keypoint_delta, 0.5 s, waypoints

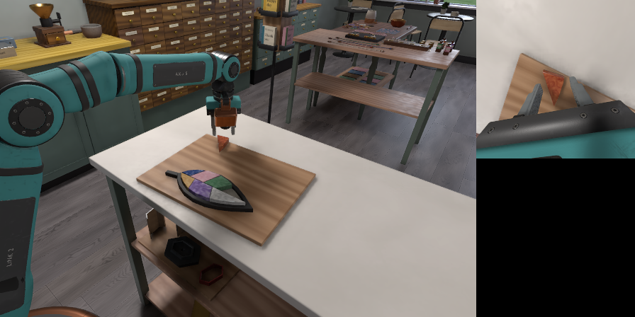R -40 510 928, 0 100 0, 99 0 12, 54. Camera 1427, 1 56 83, 100 -2 0

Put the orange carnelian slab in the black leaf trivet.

R500520500499499500499500502
